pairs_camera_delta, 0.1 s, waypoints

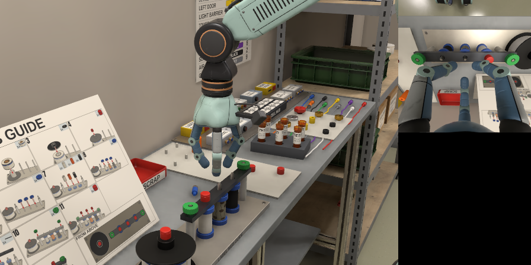R 35 64 964, 0 93 36, -87 18 -46, 33, tips 0 -25 147, 21 12 147, -21 12 146. Base. Camera 543, 0 -94 -35

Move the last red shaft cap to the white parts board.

position x=-16 y=+16 z=-37 rotation rx=-0.5 ry=+0.0 rz=+0.3 grip=+1 thumb thumb_x=+0 thumb_y=-1 thumb_z=+0 index index_x=+0 index_y=+0 index_z=+0 middle middle_x=-1 middle_y=+1 middle_z=+0 | base forward=+0 left=+0 turn_left=+0.0
